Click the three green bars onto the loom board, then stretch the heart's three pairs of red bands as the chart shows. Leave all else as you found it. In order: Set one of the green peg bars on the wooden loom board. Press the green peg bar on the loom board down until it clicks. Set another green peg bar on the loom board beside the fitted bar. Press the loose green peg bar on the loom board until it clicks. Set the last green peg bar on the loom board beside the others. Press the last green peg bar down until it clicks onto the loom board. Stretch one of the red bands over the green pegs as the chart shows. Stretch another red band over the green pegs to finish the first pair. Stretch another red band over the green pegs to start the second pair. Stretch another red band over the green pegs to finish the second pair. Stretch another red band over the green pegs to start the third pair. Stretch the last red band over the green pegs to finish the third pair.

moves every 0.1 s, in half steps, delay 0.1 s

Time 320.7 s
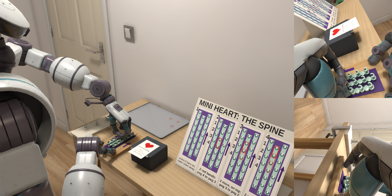C526 R443702539551562560428493569043t513515651i521603653m508555593e437707385 L461699554501600493415505553000t524452633i528438635m509444579e339604604

hold
hold
Rt510501500 L497504503
L494502506
L493502508500498500500
L493502508
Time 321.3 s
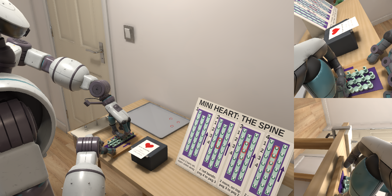C526 R443702539551562560428493569043t513515651i521603653m508555593e438707385 L461699555501600493415505552000t524452633i528438635m509444579e339604604

L490502509500492500500
Rt510501501i505496500 L492502512500484500500
L492502512500478500500
L492502512500474500500
Rt511501502 L492502510500470500500
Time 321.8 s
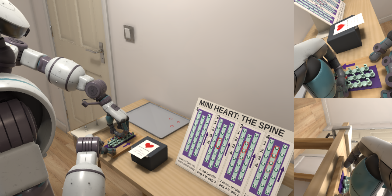C526 R443702539551562560428493569043t513515651i521603653m508555593e438707385 L459699557502600493409505541000t524451633i528438635m509444579e334604603

L494502511500466500500
Rt511502502 L494502511500464500500
L497502509500462500500
Rt511501501 L499504508500462500500e489508496
Ri505495501 L499502508502462501500
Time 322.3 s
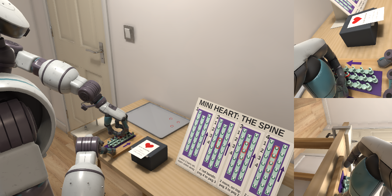C526 R443702539551562559428493569043t513516652i521604653m508555593e437707385 L457699559504600494401505509000t524451633i528438635m509444579e328605602

L499502508502462501500
L499504508500464500500
L501504509500464500500
Rt511500501 L502502507502462501500
L500502506502462501500
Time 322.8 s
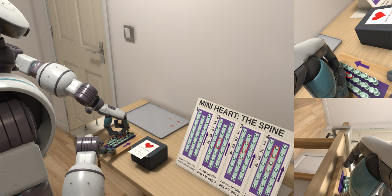C526 R443702538551562560428493569043t513516651i521603653m508555593e437707385 L458699560506600495403505475000t524451633i528438635m509444579e328609601

L501504504502462501500
L501502504502462501500
L501504504502464501500
L501504504502464501500
L501504504502466501500e533518503
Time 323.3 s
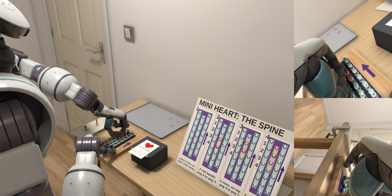C526 R443702538551562560428493569043t513516651i521603653m508555593e437707385 L458699560508600498418505443000t524451633i528438635m509444579e332615601

L501504503502478501500
hold
Rt511499501
Rt511499500
Ri505495501
hold
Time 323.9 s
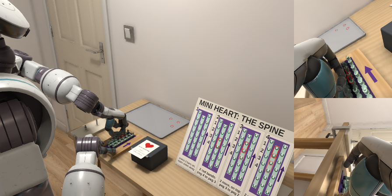C526 R443702539551562560428493569043t513515651i521603653m508555593e437707385 L458699560508600500427506432000t524451633i528438635m509444579e337618601

Ri505495501 L501502504
Rt511500501 L501500509499500502500
L501500511
L502500511
L501500509
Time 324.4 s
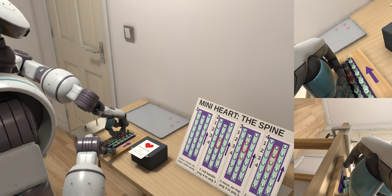C526 R443702539550562560427493568043t513515651i521603653m508555593e438707385 L458699561507600500426505432000t524451633i528438635m509444579e337617601

hold
Rt512501501i505495500 L501502504
hold
Rt512501502
hold
L501502504497500501500
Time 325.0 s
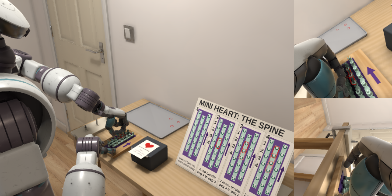C526 R443702539551562560428493569043t513515651i521603653m508555593e438707385 L458698562507600500426505432000t524451633i528438635m509444579e337617601

L504504506
L508506507497496501500
L510506508497490501500
Ri505495501 L512504508497488501500
L509504510
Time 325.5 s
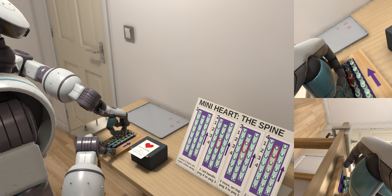C526 R443702539551562560428493569043t513515652i521603653m508555593e437707385 L459699562506600498429503430000t524451633i528438635m509444579e339618601

L508502509
L506502508
hold
hold
L504500508506500496500
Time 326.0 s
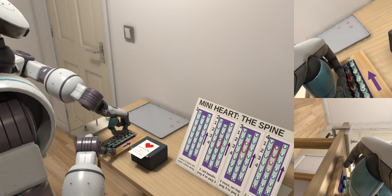C526 R443702539551562560428493569043t513515652i521603653m508555593e437707385 L461699563506600498431503428000t524452633i528438634m509444579e340619602

L502498507510498491500
L505500510
Rt512500500 L509502511503500499500
L511502512
L511502512
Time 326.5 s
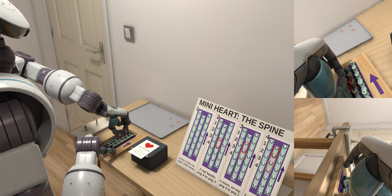C526 R443702539551562560428493569043t513515651i521603653m508555593e437707385 L462699564510599503431509428000t524452633i528438634m509444579e340620601

Rt512500501
hold
hold
Ri505495500
hold
L496502499497500503500
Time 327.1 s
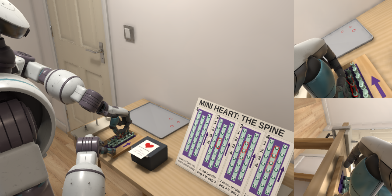C526 R443702539551562560428493569043t513515651i521603653m508555593e438707385 L463699565510599503431509428000t524452633i528438634m509444579e340620601

L491502495494500504500
L488502492495504502500
L487504489497508501500
L487504489500514500500
Rt512501501 L489504490500518500500
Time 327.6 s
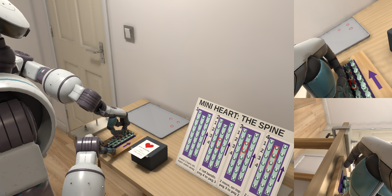C526 R443702539551562560428493569043t513515651i521603653m508555593e438707385 L460699563508600500428506431000t524452633i528438635m509444579e338619601

L491504490498526499500e475478500
L492504491498532499500e472470501
Ri504495501 L496504492498536499500e471476498
L498502493498534499500
L499502497498522499500
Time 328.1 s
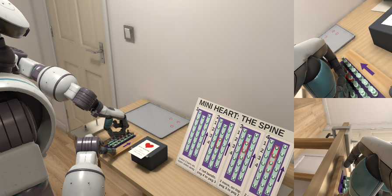C526 R443702539551562560428493569043t513515651i521603653m508555593e438707385 L458699560508600498412506453000t524452633i528438635m509444579e332614601

Rt513501502i505495501
hold
hold
Rt513501501 L501504504499490502500
L501504504499480502500
